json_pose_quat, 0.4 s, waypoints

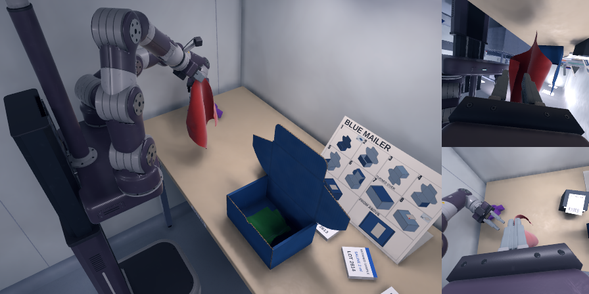R 414 71 378, 63 21 -74, 18 -98 -12, 2. L 449 197 190, -57 -76 -30, 80 -60 -1, 30. Base. Camera -65 -870 951, 38 65 -66, 85 -53 -3
{"right": {"position": [0.414, 0.071, 0.378], "rotation": [0.088, -0.932, -0.063, -0.347], "gripper": 0.002}, "left": {"position": [0.449, 0.197, 0.190], "rotation": [0.262, 0.720, 0.362, -0.530], "gripper": 0.030}, "base": [0.000, 0.000, 0.000]}

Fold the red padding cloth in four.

{"right": {"rotation": [0.088, -0.932, -0.064, -0.346], "gripper": 0.000}, "left": {"position": [0.451, 0.193, 0.188], "rotation": [0.255, 0.725, 0.353, -0.534]}}
